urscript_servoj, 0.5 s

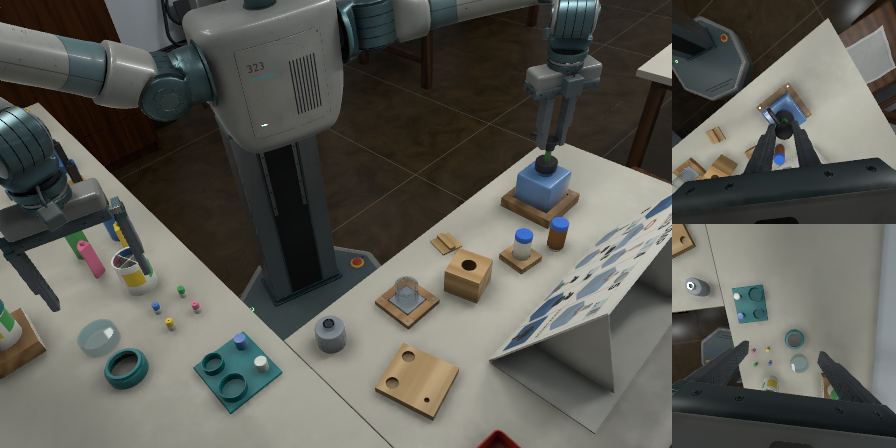R joints -8 125 7 119 120 -72 29, 437 -454 259, 0 0 -100, 0 -100 0, 128. L joints 100 78 -89 123 -83 97 31, 449 442 175, 0 0 -100, 24 97 0, 30. Torso joints 651. Base. Camera 1116 -310 833, -70 26 -67, 44 89 -11
servoj([-0.1448, 2.1776, 0.1309, 2.0819, 2.0938, -1.2564, 0.5129]) # right
rq_move(0) # right
servoj([1.7419, 1.3700, -1.5611, 2.1386, -1.4474, 1.6979, 0.5329]) # left
rq_move(195) # left
set_torso([0.651])
set_base([0.000, 0.000, 0.0000])

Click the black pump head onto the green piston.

servoj([-0.1516, 2.1814, 0.1357, 2.0780, 2.0965, -1.2557, 0.5120]) # right
servoj([1.7209, 1.3737, -1.5742, 2.1398, -1.4662, 1.6736, 0.5281]) # left
rq_move(215) # left
set_base([0.000, 0.000, -0.0005])
